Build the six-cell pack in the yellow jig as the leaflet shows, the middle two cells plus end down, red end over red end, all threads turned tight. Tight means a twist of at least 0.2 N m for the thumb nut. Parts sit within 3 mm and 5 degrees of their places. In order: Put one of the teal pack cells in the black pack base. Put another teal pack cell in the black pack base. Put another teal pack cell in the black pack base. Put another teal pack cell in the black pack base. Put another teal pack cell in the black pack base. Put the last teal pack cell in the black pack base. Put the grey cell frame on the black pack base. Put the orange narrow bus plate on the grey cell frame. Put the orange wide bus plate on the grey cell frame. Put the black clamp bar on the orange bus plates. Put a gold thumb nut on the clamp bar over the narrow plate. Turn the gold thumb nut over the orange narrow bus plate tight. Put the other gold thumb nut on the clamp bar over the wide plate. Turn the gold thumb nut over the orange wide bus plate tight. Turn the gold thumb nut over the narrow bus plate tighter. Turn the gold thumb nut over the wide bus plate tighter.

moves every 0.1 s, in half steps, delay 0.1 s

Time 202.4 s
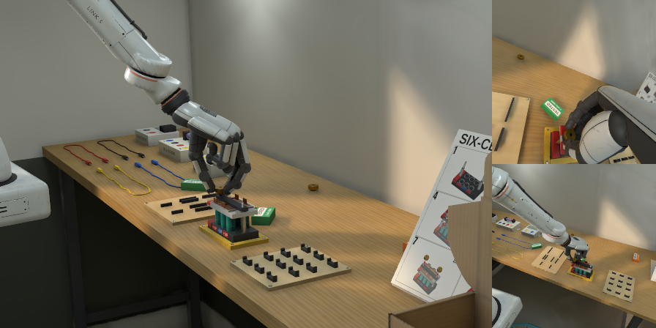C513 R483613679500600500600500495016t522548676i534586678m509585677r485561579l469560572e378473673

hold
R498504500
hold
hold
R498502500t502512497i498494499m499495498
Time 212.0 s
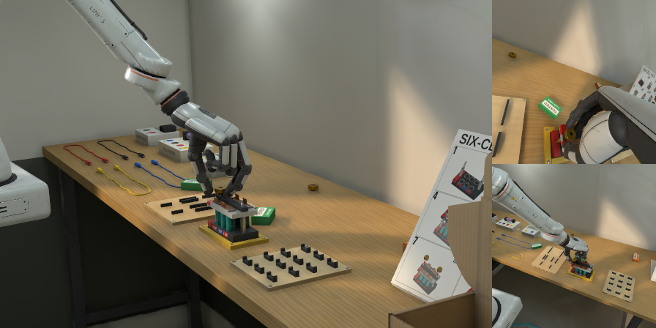C513 R482614679500600500599500486026t521543677i534591678m509590678r486557593l470555584e379473673

hold
hold
Rt500505500i500496500m500495500
R498498500
Rt500505500i500496500m500495500
R498498500t500502499i499500500m500500499
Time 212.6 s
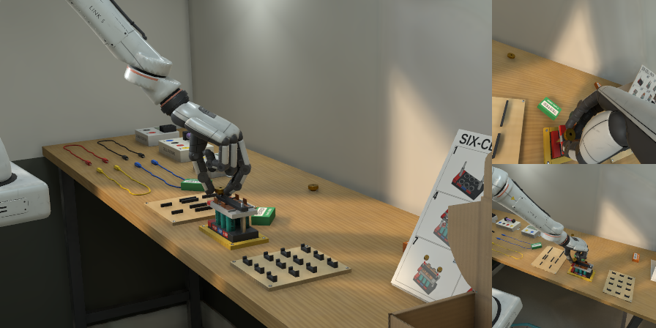C513 R483613679500600500599500485020t521546677i534588678m509587678r486557593l470555584e379473673

Rt500505498i499498499m500499499r500501498l500501498
Rt501508497i499496498m500498498r500500496l501500496
R498498500500518500500r500500496l501501496
R500498500500554500500t500508498i499495499m500497499r500500496l501501496
R500498502500584500500t501508498r500500496l501501496
R499498504500596500500t501510497i499494498m500497499r500501496l500501497
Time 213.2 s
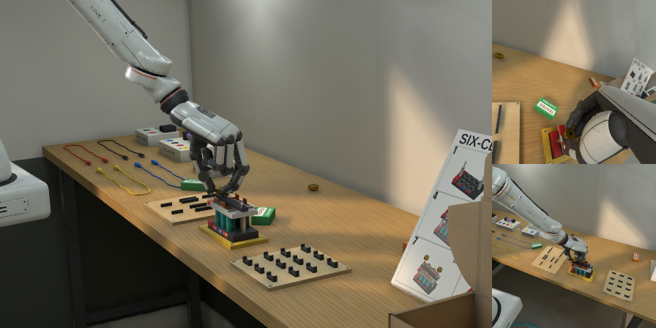C513 R482613679500600500594500467017t521548676i534588677m509585676r486557589l470556580e379473675

R497500504500600502500t502512497i499494498m500497499r499501496l500501497
R500500502500600502500r499501496l500501497
R500500502500600502500t503513497m500496499r499501496l500501497
R500500502500600502500i499493498r500501497l500501497
R502500502502600502500t503513496r500502498
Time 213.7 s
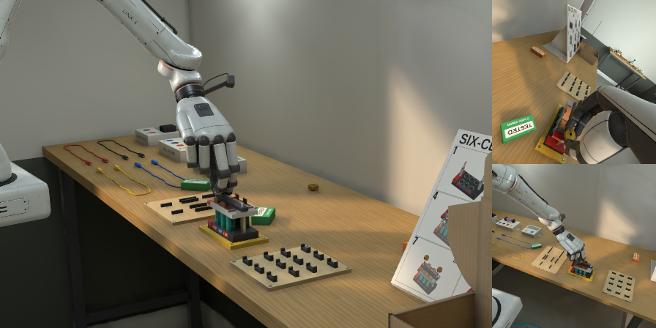C513 R482613680502600500531500405016t520548676i534587677m509584677r486558582l469558574e393480685

R502500500502600502500
R502500498502600502500r499502499
R502500498502600502500
R502500498504600503500
R503500496504602501500
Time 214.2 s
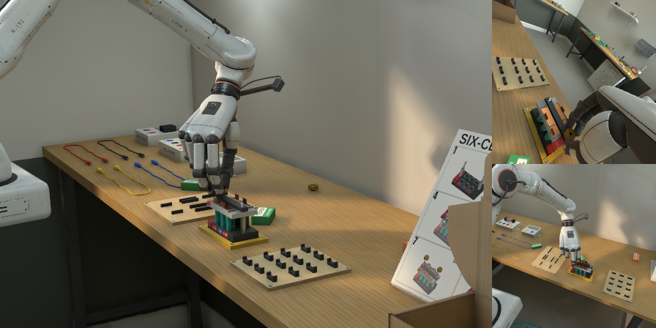C513 R483613681501600499441500419016t521549676i534588677m509584677r485560580l469559572e413494688

R501498496504600501500
R501498496502602500500
R501498496502586500500
R499498496504546501500
R499498496504514499500
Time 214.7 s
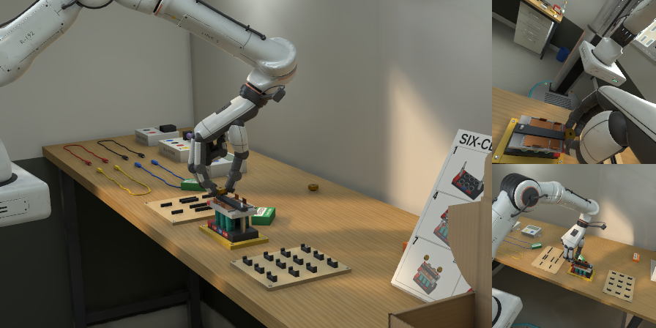C513 R484613680500600498400500496016t521549676i534588678m509584677r485561580l469559572e424504679

hold
Rt503509498i499494499m500498500r500501499
Rt502505499i499497499m500499500
Rt500501500i500499500m500499500r500499500
R498498500498492500500t500500499i500501500m500501500r500499500
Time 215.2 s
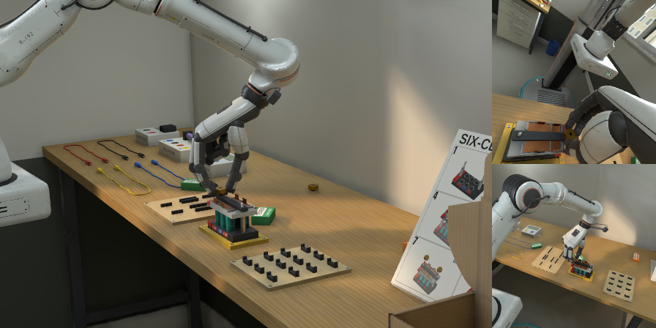C513 R484613680500600500400500502016t520548676i534587678m509585677r486561580l469559572e424504677

R496496499498480500500t500499500i500502500m500502500
R496494499500458500500t501499500i500503500m500502500
R496494499500428500500t500499500m500502500
R495496503498406500500i500500499
R495498503498398500500t500500499i500498499m500501499
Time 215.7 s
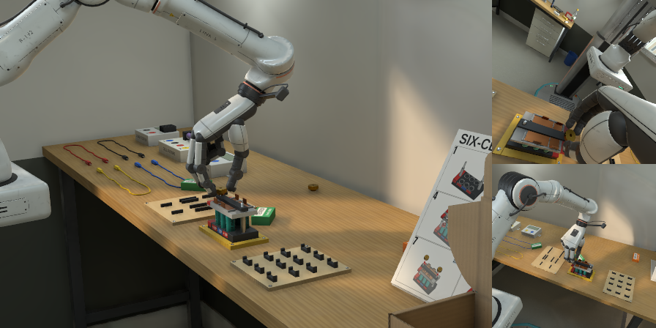C513 R483613680500600501404500470022t521545676i534591678m509587678r486560580l469559572e422501681

R496498501498394500500i500498500
R496498501496394499500
R494496501496396497500l499500500
R494496499498396498500
R496496499498394500500
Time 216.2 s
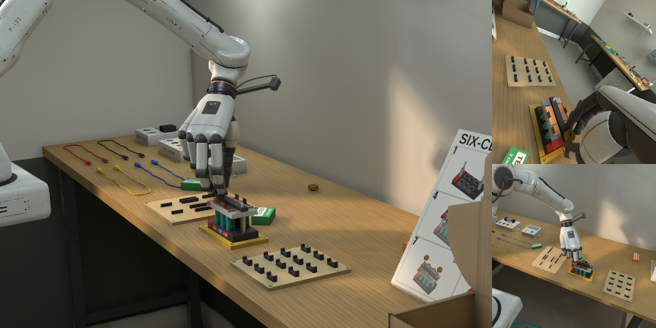C513 R483613680500600500470500404022t521545676i534589678m509588677r486560580l469559572e407488688

R496498499498396500500
R496498497498398498500
R497496495499400496500
R498496498498400498500l501500500
R496498497500402498500t500501500
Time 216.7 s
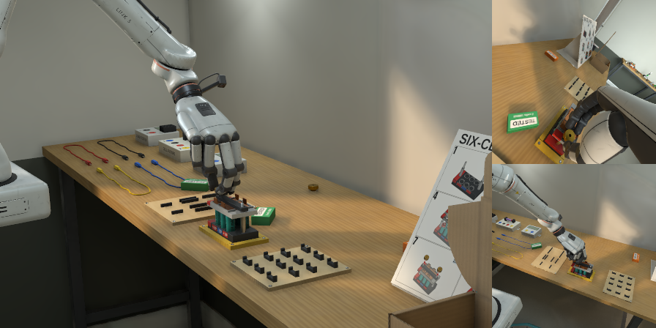C513 R483613679500600500562500422022t521545676i534589678m509588677r486560580l468559572e387476681

R496498497500408498500
R496502497500430498500
R498504500502456498500
R498502500502478498500
hold
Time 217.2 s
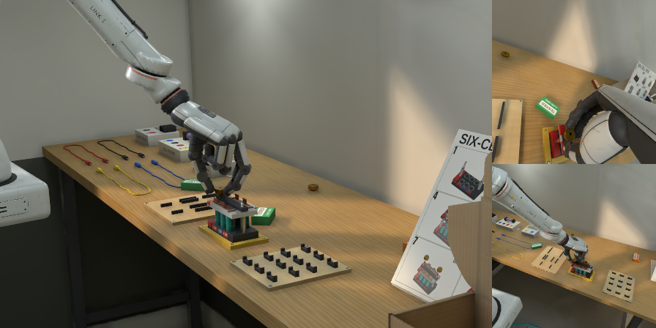C513 R482614679500600499598500482022t521545676i534589678m509588677r486560580l468559572e379473674

hold
R500496500
hold
Rt501500501i499501500m500500501r501497514l501496512
Rt501502501m500498501
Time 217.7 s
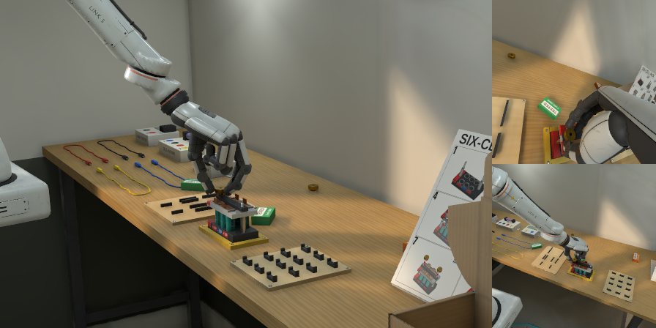C513 R483613679500600500599500485022t521545676i534589678m509588677r486560580l468559572e378473673

Rt500503501m500497501r500499511l502498509
Rt500499500m500501500
Rt500505498i500497499m500499499r499500499l501501500
Rt501509497i500495499m500497498r500500496l501500496
R498498500500506500500t501508498m500496499r500500496l501500496
R500498500500540500500r500500496l501501496
